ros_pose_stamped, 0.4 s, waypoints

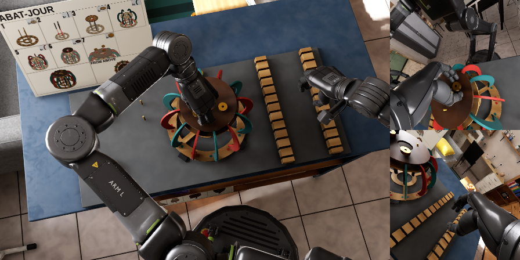R 513 40 210, 0 0 -100, 65 76 0, 36, tips 15 22 124, 23 72 125, 6 72 125, -10 40 66, -21 39 60. L 374 324 206, 0 0 -100, 54 84 0, 34, tips 16 -24 124, 24 -73 125, 6 -72 125, -10 -42 59, -22 -41 54. Base. Camera 73 223 1165, 25 9 -96, 31 -95 -1
right_pose: {position: {x: 0.5130, y: 0.0400, z: 0.2105}, orientation: {x: -0.345, y: -0.938, z: -0.001, w: 0.001}}
right_gripper: {position: 0.0357}
right_thumb: {thumb_x: 0.0148, thumb_y: 0.0215, thumb_z: 0.1242}
right_index: {index_x: 0.0235, index_y: 0.0723, index_z: 0.1251}
right_middle: {middle_x: 0.0064, middle_y: 0.0721, middle_z: 0.1248}
right_ring: {ring_x: -0.0101, ring_y: 0.0403, ring_z: 0.0661}
right_little: {little_x: -0.0212, little_y: 0.0390, little_z: 0.0597}
left_pose: {position: {x: 0.3737, y: 0.3237, z: 0.2058}, orientation: {x: 0.281, y: 0.960, z: 0.000, w: 0.000}}
left_gripper: {position: 0.0341}
left_thumb: {thumb_x: 0.0161, thumb_y: -0.0235, thumb_z: 0.1239}
left_index: {index_x: 0.0236, index_y: -0.0731, index_z: 0.1251}
left_middle: {middle_x: 0.0057, middle_y: -0.0722, middle_z: 0.1250}
left_ring: {ring_x: -0.0102, ring_y: -0.0415, ring_z: 0.0586}
left_little: {little_x: -0.0222, little_y: -0.0407, little_z: 0.0540}
base: {forward: 0.0000, left: 0.0000, turn_left: 0.000}

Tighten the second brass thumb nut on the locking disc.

right_pose: {position: {x: 0.5135, y: 0.0404, z: 0.2101}, orientation: {x: -0.345, y: -0.939, z: -0.001, w: 0.000}}
right_gripper: {position: 0.0359}
right_thumb: {thumb_x: 0.0150, thumb_y: 0.0216, thumb_z: 0.1249}
right_index: {index_x: 0.0235, index_y: 0.0727, index_z: 0.1258}
right_middle: {middle_x: 0.0065, middle_y: 0.0728, middle_z: 0.1248}
right_ring: {ring_x: -0.0101, ring_y: 0.0405, ring_z: 0.0660}
right_little: {little_x: -0.0210, little_y: 0.0390, little_z: 0.0598}
left_pose: {position: {x: 0.3740, y: 0.3252, z: 0.2417}, orientation: {x: 0.280, y: 0.960, z: -0.001, w: -0.001}}
left_gripper: {position: 0.0384}
left_thumb: {thumb_x: 0.0150, thumb_y: -0.0227, thumb_z: 0.1239}
left_index: {index_x: 0.0235, index_y: -0.0759, index_z: 0.1250}
left_middle: {middle_x: 0.0057, middle_y: -0.0737, middle_z: 0.1250}
left_ring: {ring_x: -0.0102, ring_y: -0.0399, ring_z: 0.0656}
left_little: {little_x: -0.0208, little_y: -0.0389, little_z: 0.0594}
